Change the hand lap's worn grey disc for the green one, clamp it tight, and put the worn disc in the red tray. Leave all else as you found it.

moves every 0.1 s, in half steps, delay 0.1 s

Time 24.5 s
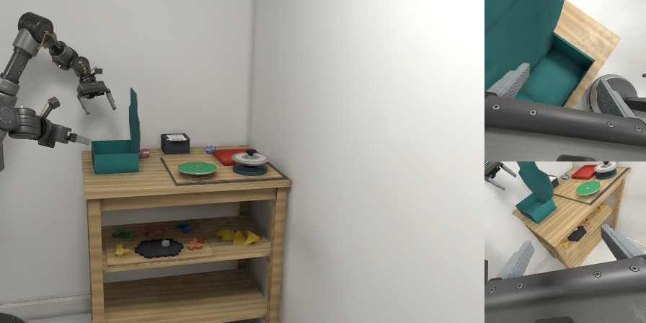C515 R373596652533537587592508462110e331612549 L358603800548577457427508432110e302520780

hold
R500496500 L500496500
R500490500e500490500 L500490500e500490500
R500480500e500480500 L500480500e500480500
R498470501e499468498 L500470500e502468499
R498460501e500460500 L498460501e500460500
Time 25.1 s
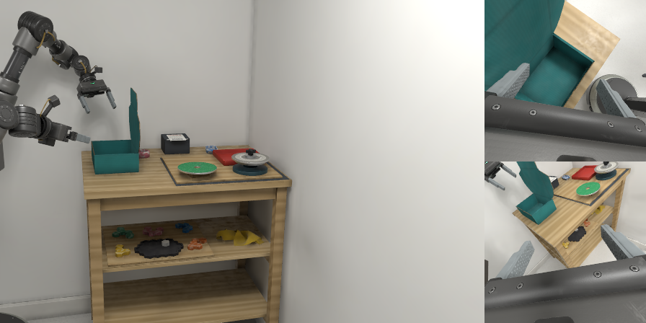C515 R374594652533537587592508462110e331608549 L358601800548577457427508432110e302517780

R500450500e501452502 L498450501e497452499
R500440500e503446503 L500442500e495448497
R500444500e503446501 L500444500e497450497
R500450500e500450500 L500448500e497452499
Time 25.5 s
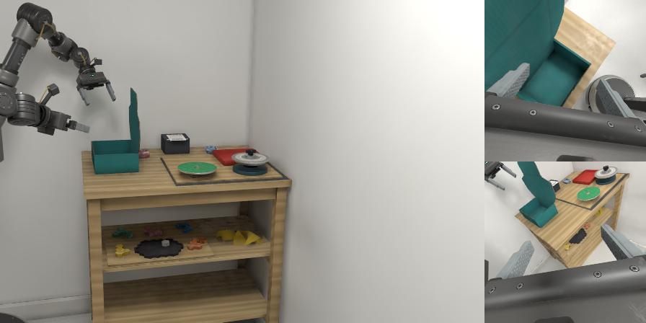C515 R373584652533537587592508462110e331598550 L358591800548577457427508432110e301508779

R500454500e500454500 L500452500e500454500
R500452500e500454500 L500454500e500454500
R500454500e500456500 L500456500e500454500
R500454500e500454500 L500454500e500454500
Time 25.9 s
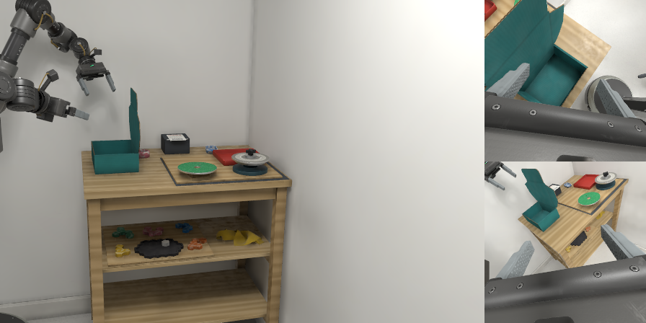C515 R374575652533537587592508462110e331589550 L358582800548577457427508432110e301499779

R498456501e500456500 L500454500e500454500
R498452501e500452500 L500452500e500452500
R500454500e500454500 L500454500e500452500
R500452500e500452500 L500452500e500452500
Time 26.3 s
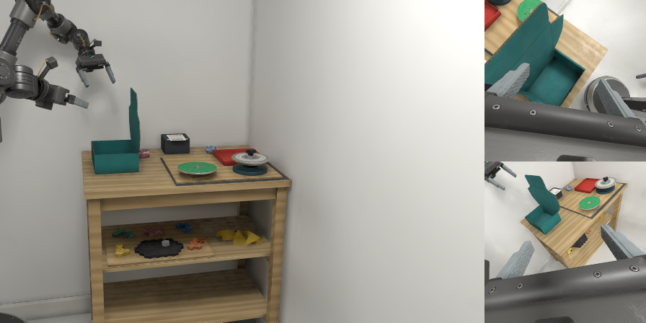C515 R373566652533537587592508462110e331581550 L358573800548577457427508432110e301490779

R500454500e500454500 L500454500e500454500
R500456500e500454500 L500456500e502454499
R500454500e500454500 L498454501e502454499
R500452500e500454500 L498452501e500452500
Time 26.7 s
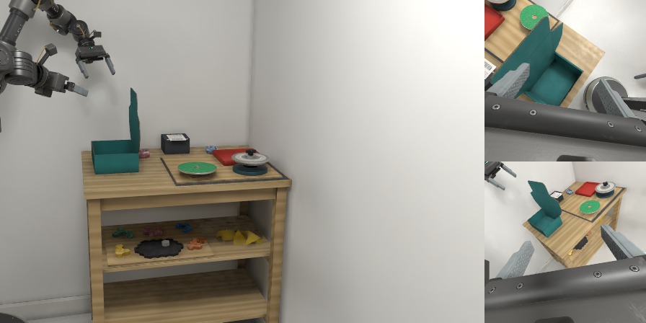C515 R373557652533537587592508462110e331572550 L358564800548577457427508432110e301481780

R500452500e500452500 L500452500e500452500
R500452500e500452500 L500452500e498452501
R500454500e499454498 L500454500e500454500
R500452500e500454500 L500454500e500454500
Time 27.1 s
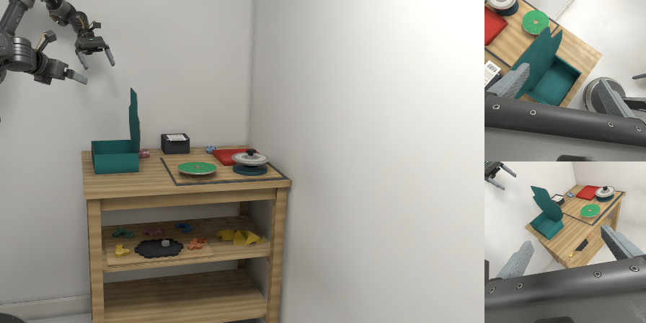C515 R374548652533537587592508462110e331563550 L358555800548577457427508432110e301472780

R497454499e500454500 L500454500e500454500
R498454501e500454500 L500454500e500454500
R500456500e499454498 L500454500e500454500
R500458500e497456499 L500458500e504456501
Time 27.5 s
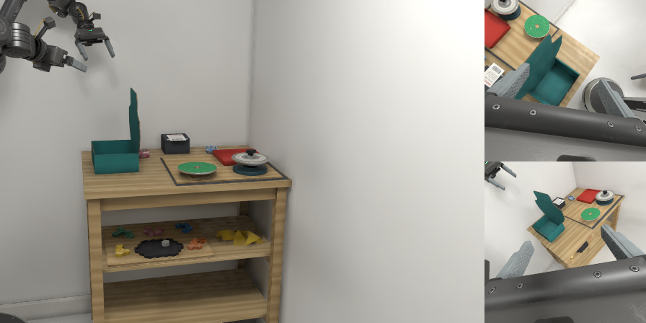C515 R373540652533537587592508462110e331554550 L358546800548577457427508432110e301463780

R500466500e495462497 L500466500e507456502
R500478500e497474497 L500478500e507470502
R500488500 Le503484501
hold
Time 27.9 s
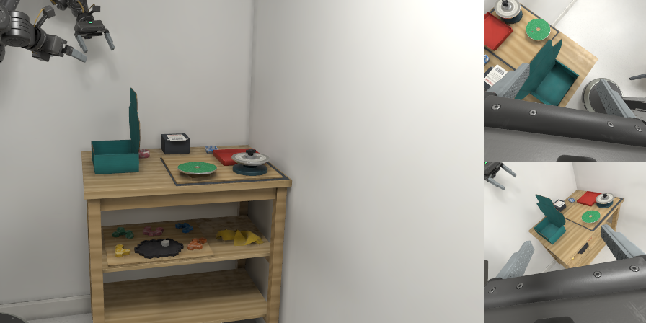C515 R373534652533537587592508462110e331549549 L358540800548577457427508432110e303457780

hold
hold
L517496520518498485460
L537494542539498472460
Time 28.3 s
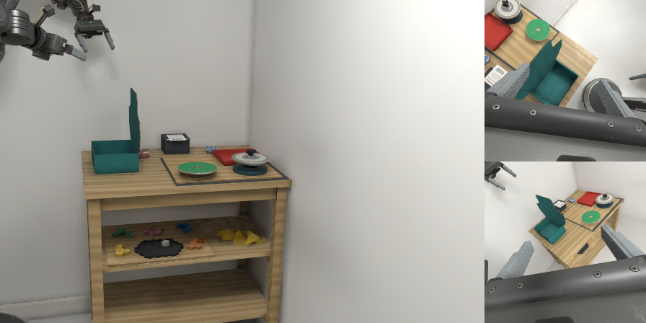C515 R373534652533537587592508462110e331548549 L359540801550577459427511432110e303457779

L557492563559496462460
L566490573568494458460
L574488583575492458468
L576488591578492463500e554522453
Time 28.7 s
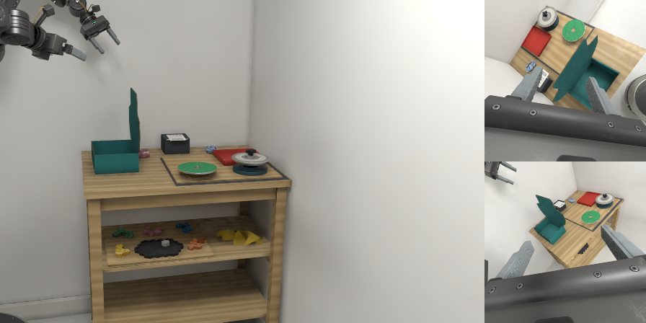C515 R373533652533537587592508462110e331548549 L371539814570571492438555444057e310458769

L579488598578490470500e564532458
L580488602578486474500e576544462
L579488600575484477500
L579488598574482482500
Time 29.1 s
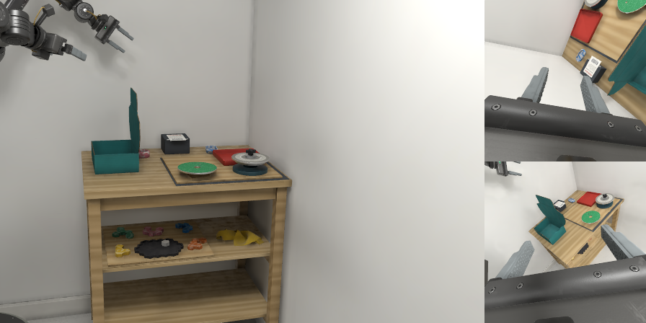C515 R373533652533537587592508462110e331548549 L385536833580553529453585476054e323465762

L578490596570480487500
L577488592566480491500e597600457
L573490586559480493500e585602465
L561490575551482494500e570596477
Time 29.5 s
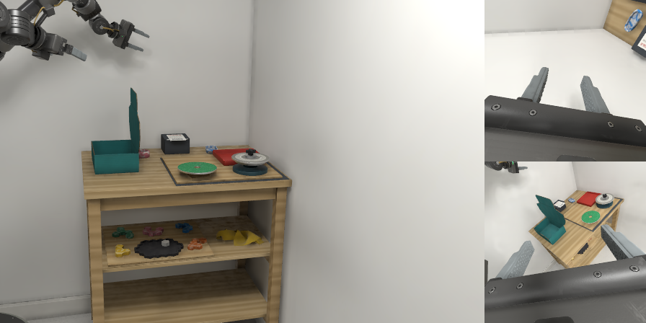C515 R374534652533537587592508461110e331548549 L400534850577529556459591509054e341483755

L549492558540484495500e556582484
L533492544530488496500
L518494523518492498500
hold
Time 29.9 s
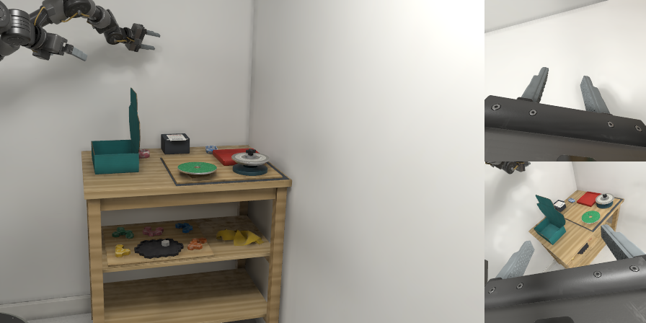C515 R374533652533537587592508462110e331548549 L407533859573515567459588525054e349495754

hold
hold
hold
L501500502e510520492
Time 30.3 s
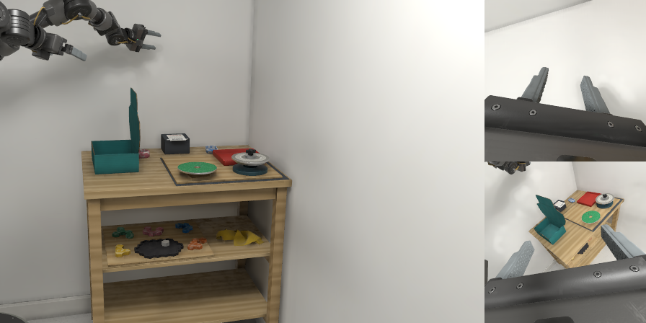C515 R373533652533537587592508462110e331548549 L407533859572514567459588525054e349495753

Le527556479
L501500502e538588468
Le539602470
Le535606478
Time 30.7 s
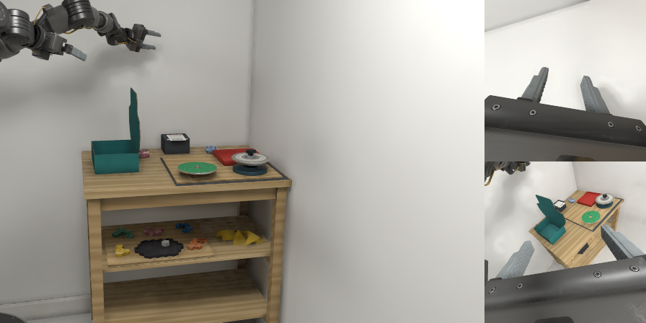C515 R373533652533537587592508462110e331548549 L407533860572515567459588525054e355509749

Le529608486
Le523612494
Le519614506
Le513614515
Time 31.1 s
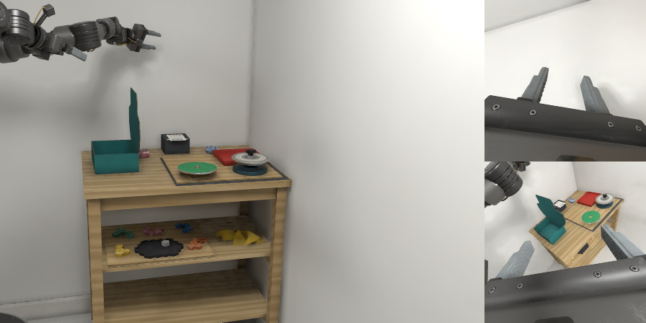C515 R373533652533537587592508462110e331548549 L407533860572515567459588525054e360530747

Le508614523
R500500500 L500498500501500497500e497608530
Le494608538
Le487606549
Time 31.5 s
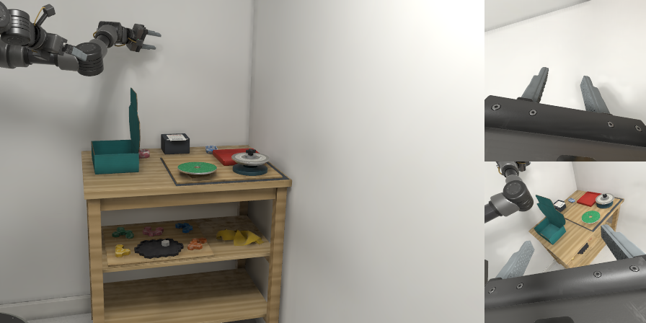C515 R374533652533537587592508462110e331548549 L407533859572514567460588525054e360550752

Le481604557
Le475594563
Le468588570
Le463582578
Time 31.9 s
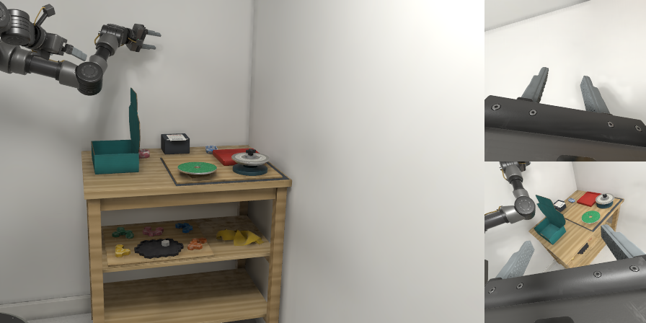C515 R374533652533537587592508462110e331548549 L407533860572514568459588525054e356569764

L498498501e457574582
Le452566585
Le450556584
L500500500e460540564
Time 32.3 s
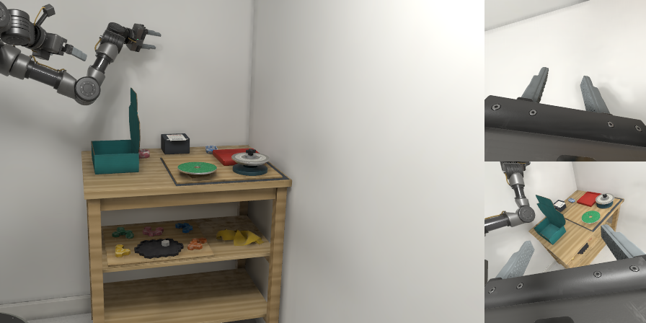C515 R373533652533537587592508462110e331548549 L407533860572514568459588525054e347582780

Le479520532
hold
hold
hold
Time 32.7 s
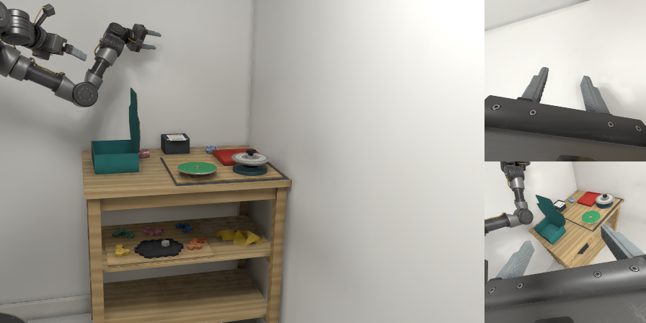C515 R373533652533537587592508462110e331548549 L407533860572514568460588525054e344584784

hold
R509506516508518516460 L516506478515508514500
R519514532516536535460 L537514452533518529500
R527522544525552549460 L557526424551526544500
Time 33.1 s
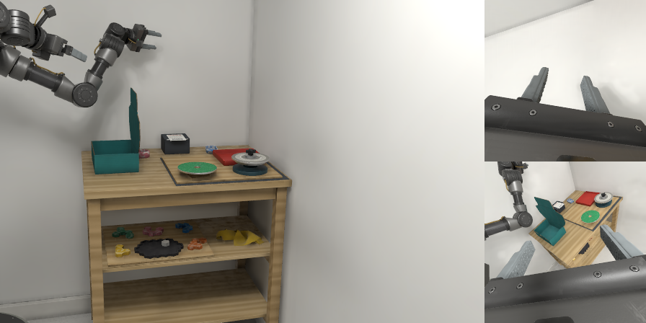C515 R375535654538537585586519453093e333549551 L410534855575514565454582535054e343586784

R530532547528558554460 L568532408561530551500
R530542545535560554460 L571534396566532554500
R528552541536560551462e545488548 L565536392568534553500
R525564538539562548500e544480542 L560536388570536553500
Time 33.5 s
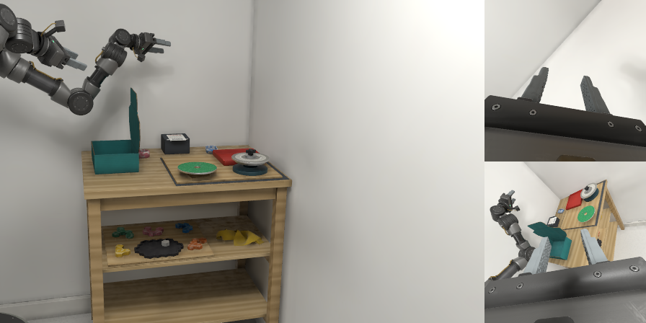C515 R381542663556537574551556434035e342548560 L423540837582516556443541571054e338592786

R525576536542562545500e541470548 L557538384572538552500
R521590533548560543500e539478548 L551538382573538549500
R521602531549558541500e544480557 L549542381575540547500
R519610525550556536500e546486569 L544542378575540543500
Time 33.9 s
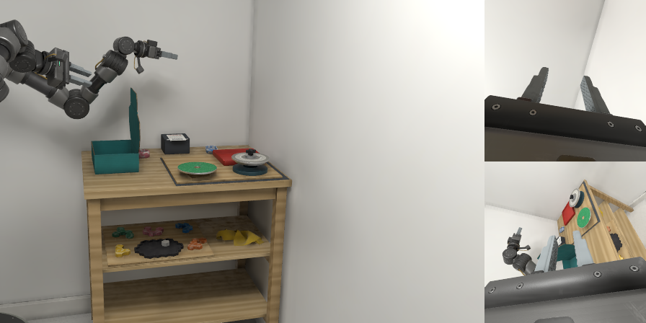C515 R385559669572536559505582444026e349544569 L433548815587521544459484590054e335595790

R518608522548552530500e549490579 L539540377575540541500
R514600516542544524500e545484580 L529542385571538536500
R511586515533536518500e547444592 L524538393565538531500
R505568515526528515500e542392613 L518532401559536527500
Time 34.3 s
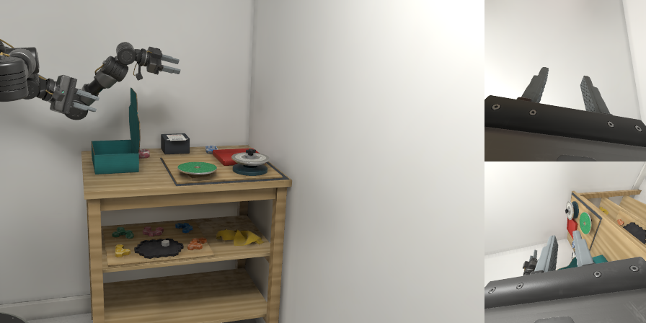C515 R388578673582534546477593472026e358540584 L440556793591525532490437577054e334595791

R503550509518520511500e529354625 L513528413552532523500
R501540508511512509500e511336635 L510528423549528520500
R505530496509512508500e488342628 L510530421549528520500
R509514489e485390587 L508534403558534521500
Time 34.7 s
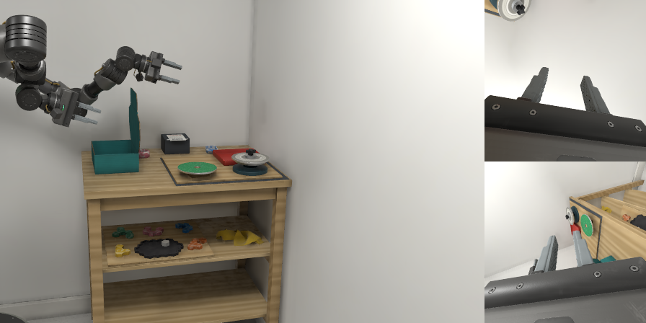C515 R388586676585534541470594485026e361513609 L442562778593529523514415551054e335594790

R508504487501506502500e487446536 L506540384568542522500
Re496488506 L503548368577548523500
L500546372576550521500
L494546380571548518500
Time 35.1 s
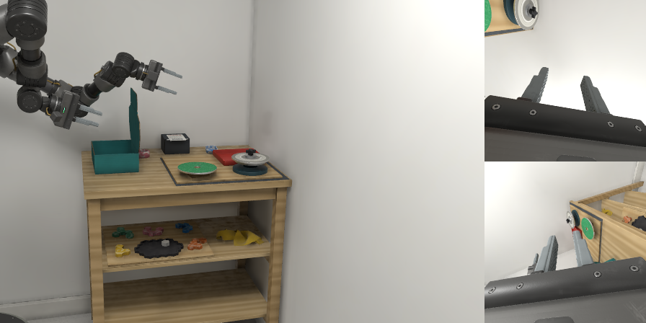C515 R389586674586534539469594486026e360506613 L443570755593535511535406500054e338591788

L491544396564544517500
L492534418550534511500
L493524439537526509500
L497512465520514504500
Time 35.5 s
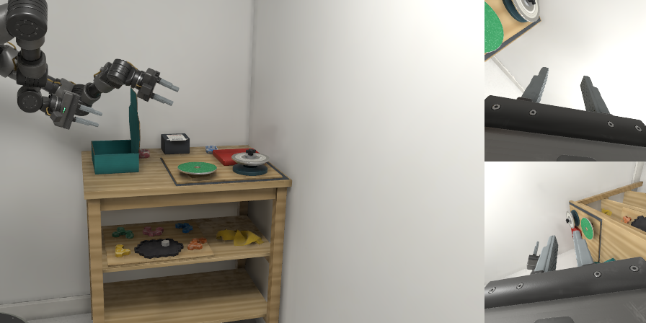C515 R389586674585534539469594486026e360506614 L441577738592540503537417459054e341589784

hold
L500502500
hold
hold
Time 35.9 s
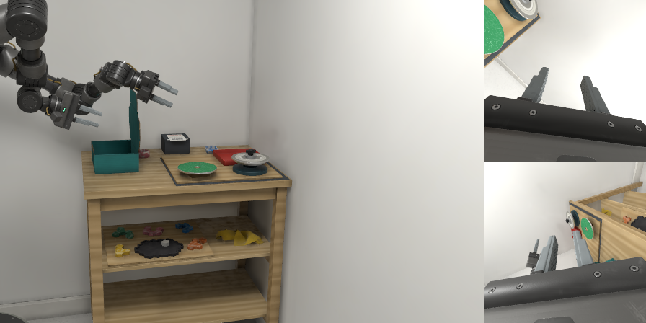C515 R389586674585534539469594486026e360506614 L441578737591540502537419455054e342589784

hold
hold
Le506480513
L499500498e514456529
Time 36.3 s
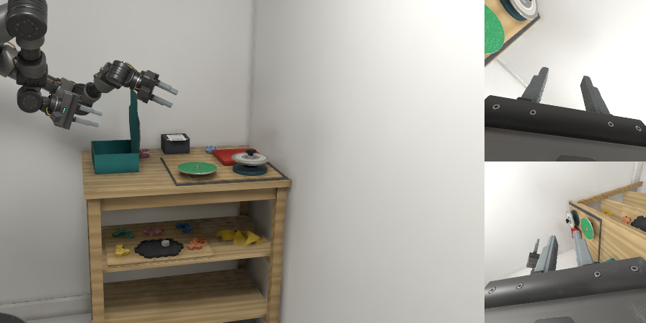C515 R389586674585534539469594486026e360506614 L441578736591541502537419455054e342588784

Le519436538
Le520432535
Re501506496 Le519428532
Le518424528
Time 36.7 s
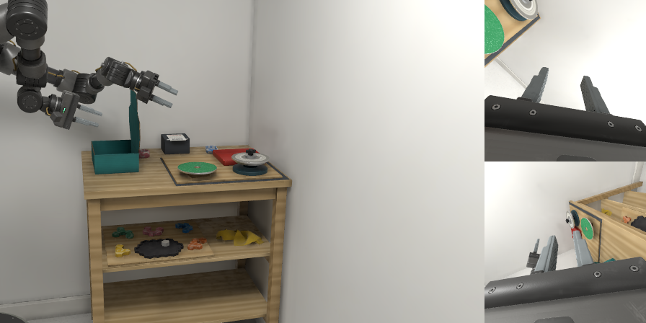C515 R389586674585534539469594485026e359505614 L441578737592540502537418455054e345575792

Le516420524
Le516416518
Re501506496 Le516414516
Le514414510
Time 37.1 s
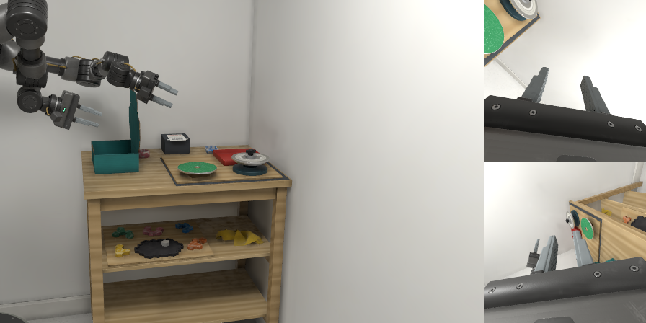C515 R389586674585534539469594486026e359506614 L441578736592540502536418455054e348560796

Re503506495 Le512412504
Le513412500
Le510408492
L499500498e508410485
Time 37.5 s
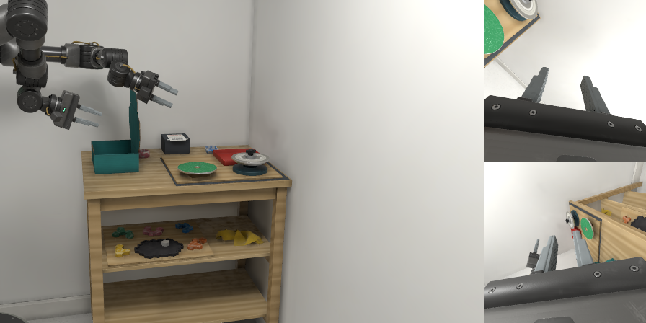C515 R389586674585534539469594486026e360506614 L441578737592540502536418455054e350543796

Le508410479
Le507410470
L500500500501500502500e503406463
L499500498e501412458
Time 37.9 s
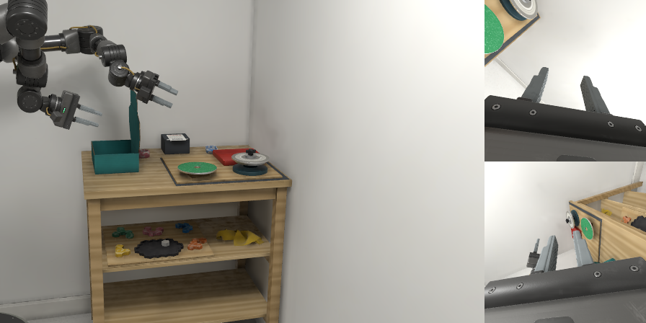C515 R389586674585534539469594486026e360506614 L441578737592540502536418455054e351526791

Le499420454
L498498501e498448469
Le499474484
hold
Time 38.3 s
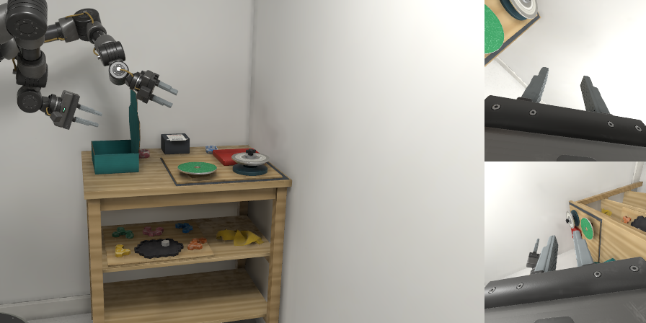C515 R389586674585534539469594486026e359505614 L441578737591540502537419455054e351515785

hold
hold
Re502508493
Re505526465
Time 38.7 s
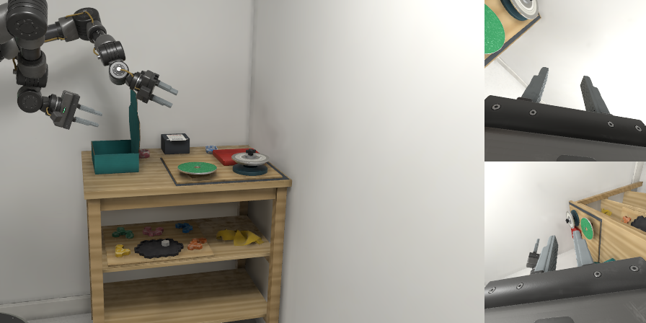C515 R389586674585534539469594485026e360506614 L441578737591541502537419455054e351515785

Re506548430
Re502564411
Re500570411
Re496572419
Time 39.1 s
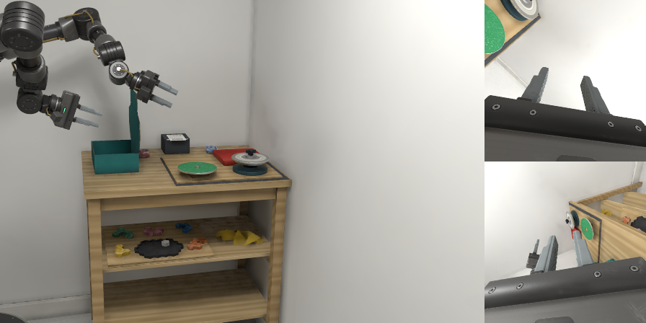C515 R389587674585534539469594485026e360516599 L441578737591541502537419455054e351515785

R497496503e493570429
Re490570438 L499500503
Re488570445
Re488572451
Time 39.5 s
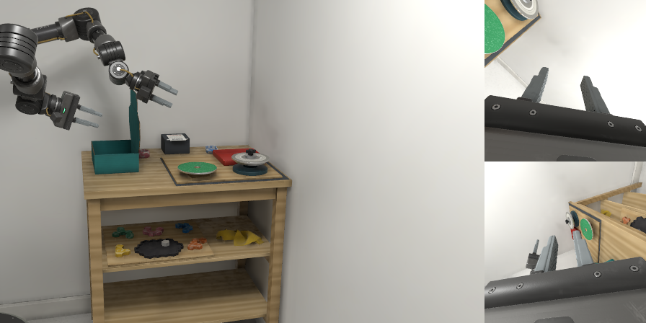C515 R389587674585535539469594485026e359529587 L441578737591541502537419455054e351515785

Re486574458
Re486574463
Re487576466
Re484580476
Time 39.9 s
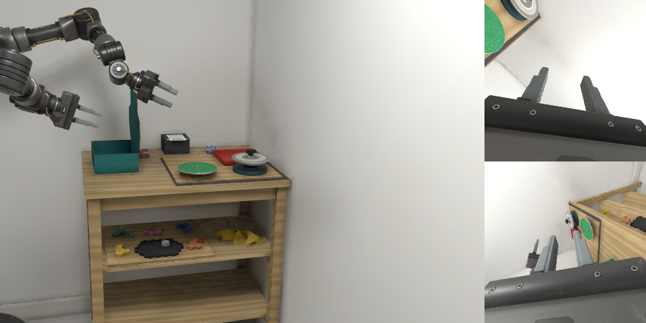C515 R389587674585535539469594485026e356543580 L441578737591541502537419455054e351515785

Re483584480
R502496499e480588485
Re478590490
R503494501e473594496
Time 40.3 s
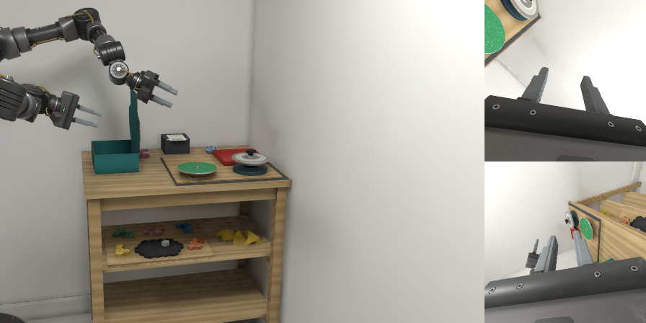C515 R389587674585535539468594485026e353559577 L441578737591541502537419455054e351515785

Re471598501
Re466602507
Re462604513
Re470576512
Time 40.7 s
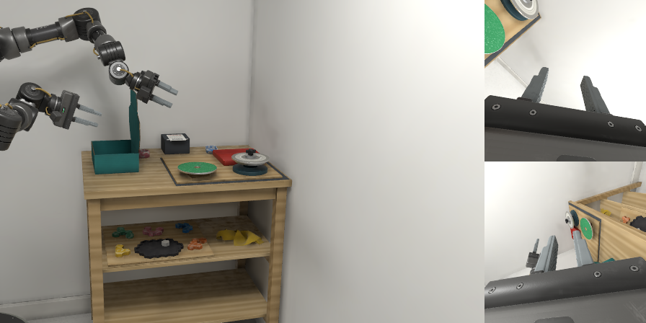C515 R389586674585535539468594485026e347577579 L441578737591541502537419455054e351515785

R504498499
hold
hold
hold
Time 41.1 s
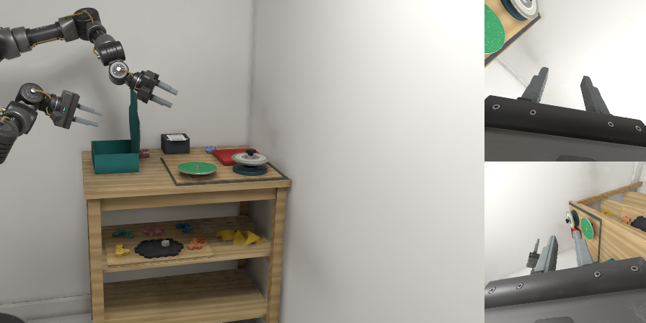C515 R389586674585534539469594485026e345582579 L441578737591541502537419455054e351515785

hold
Re488528508
Re473560520
Re459586530
Re453592537
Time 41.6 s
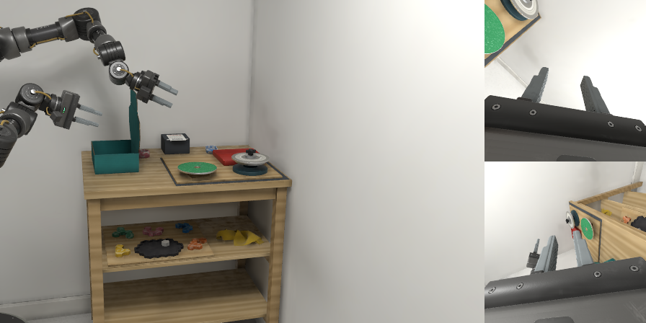C515 R389586674585535539469594485026e341591582 L441578737591541502537419455054e351515785

R502498499e447592545
Re444590552
Re440586560
Re436584568
